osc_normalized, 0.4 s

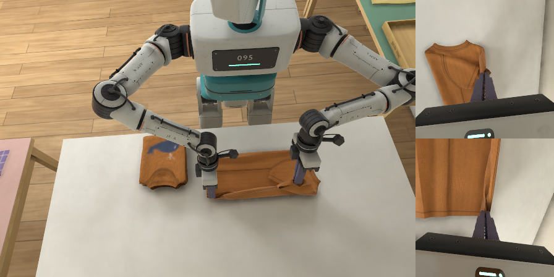R 495 -126 52, 36 1 -93, 93 4 36, 3. L 467 177 113, 35 2 -94, 94 3 35, 3. Base. Camera 716 -94 1006, -42 -4 -90, 2 100 -5

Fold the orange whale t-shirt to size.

[-0.060, -0.001, -0.046, -0.002, -0.162, 0.000, 0.98, -0.220, -0.008, -0.177, 0.000, -0.159, 0.001, 0.96, 0.000, 0.000, 0.000]
